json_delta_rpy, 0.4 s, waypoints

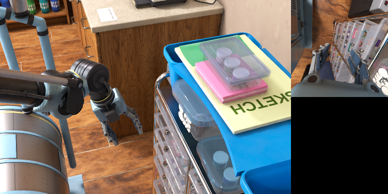R 41 428 801, 0 34 -94, 1 94 34, 70. Camera 758 280 1592, -72 21 -67, 29 96 0

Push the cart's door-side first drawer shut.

{"done": true}
